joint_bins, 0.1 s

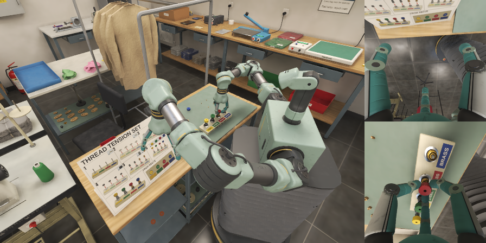R joints 106 76 -96 136 -119 115 72, 323 -341 891, 0 0 -100, -64 77 0, 22, tips 0 -19 145, 17 9 146, -16 9 146. L joints 129 32 -103 78 -108 133 -98, 503 214 1125, 0 0 -100, -9 -100 0, 142, tips 0 82 147, 71 -41 147, -71 -41 147. Torso joints 252. Base. Camera 306 666 1664, 20 -73 -66, -97 -24 -3

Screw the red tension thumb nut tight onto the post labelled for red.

130 128 126 128 128 128 170 12 128 128 128 128 128 128 128 128 128 128 128 128 128 128 128 128 255 128 128 128 128 128 128 128 128 128 127 128 128 128
